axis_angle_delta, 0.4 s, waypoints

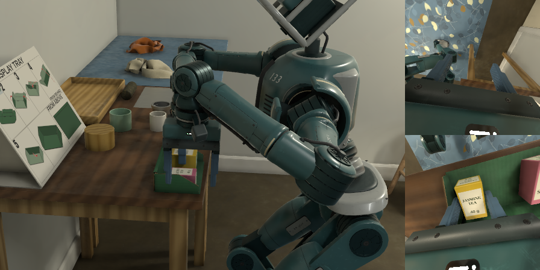R 355 27 36, -1 1 -100, 3 100 1, 51. L 311 416 161, 1 0 -100, 100 -2 1, 79. Base. Camera 252 1434 668, 3 -93 -37, -100 -5 3

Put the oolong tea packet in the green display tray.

right position: 0.2 -0.5 6.5; rotation: 0.04 -0.05 1.00 2.0; gripper: 9.1
left position: 0.0 0.0 0.0; rotation: -0.27 -0.96 -0.04 0.1
base: 0.0 0.0 0.0
